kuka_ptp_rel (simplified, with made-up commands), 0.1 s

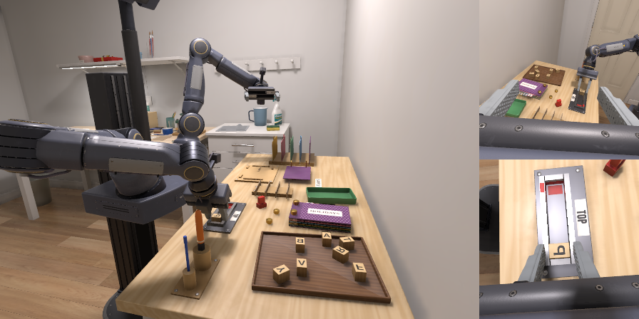R joints 70 57 76 112 130 -64 -69, 387 -215 813, -6 51 -86, 99 12 0, 38. L joints 37 1 3 111 61 88 60, 387 227 1102, 37 -92 -16, -93 -38 4, 110. Torso joints 437. Base. Camera 719 -820 1172, -37 88 -28, 93 38 -4

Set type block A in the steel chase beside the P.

R: PTP_REL {A1 0.18, A2 -0.74, A3 0.95, A4 -0.14, A5 0.93, A6 -0.59, A7 0.25}
